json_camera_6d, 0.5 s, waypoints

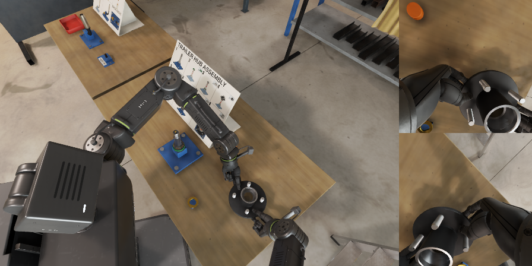R 202 289 852, -53 -38 76, 28 77 58, 5, tips 13 32 103, 21 49 106, 0 49 106, -8 34 51, -17 33 46. L 151 206 905, 23 97 -6, -6 -4 -100, 6, tips 13 -31 104, 21 -51 106, 3 -48 105, -8 -34 51, -18 -34 46. Base. Camera 936, -3 -54 -84
{"right": {"position": [0.202, 0.289, 0.852], "rotation": [0.802, -0.516, 0.300, 0.277, 0.768, 0.578], "gripper": 0.005, "thumb": [0.013, 0.032, 0.103], "index": [0.021, 0.049, 0.106], "middle": [0.000, 0.049, 0.106], "ring": [-0.008, 0.034, 0.051], "little": [-0.017, 0.033, 0.046]}, "left": {"position": [0.151, 0.206, 0.905], "rotation": [0.972, -0.232, -0.045, -0.056, -0.045, -0.997], "gripper": 0.006, "thumb": [0.013, -0.031, 0.104], "index": [0.021, -0.051, 0.106], "middle": [0.003, -0.048, 0.105], "ring": [-0.008, -0.034, 0.051], "little": [-0.018, -0.034, 0.046]}, "base": [0.000, 0.000, 0.000]}

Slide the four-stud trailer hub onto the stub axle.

{"right": {"position": [0.198, 0.230, 0.756], "rotation": [0.806, -0.517, 0.289, 0.284, 0.765, 0.578], "gripper": 0.000, "thumb": [0.016, 0.057, 0.090], "index": [0.016, 0.031, 0.097], "middle": [0.004, 0.030, 0.094], "ring": [-0.008, 0.034, 0.049], "little": [-0.017, 0.033, 0.044]}, "left": {"position": [0.145, 0.145, 0.812], "rotation": [0.971, -0.233, -0.050, -0.061, -0.039, -0.997], "gripper": 0.000, "thumb": [0.017, -0.059, 0.089], "index": [0.017, -0.033, 0.098], "middle": [0.004, -0.031, 0.095], "ring": [-0.008, -0.034, 0.049], "little": [-0.018, -0.034, 0.044]}, "base": [0.000, 0.000, -0.001]}
